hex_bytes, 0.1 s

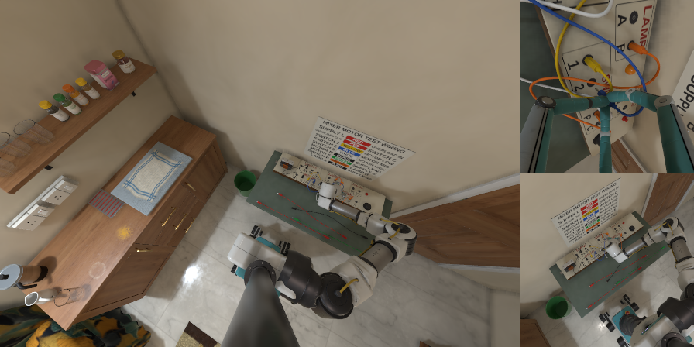R 541 1133 391, 59 77 24, 71 -64 30, 0, tips 0 -3 194, 8 1 197, -8 1 197. Base. Camera 1992, 0 91 42, 100 1 0

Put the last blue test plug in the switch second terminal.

800800800800800800EEA800800800800800800800800800800800800
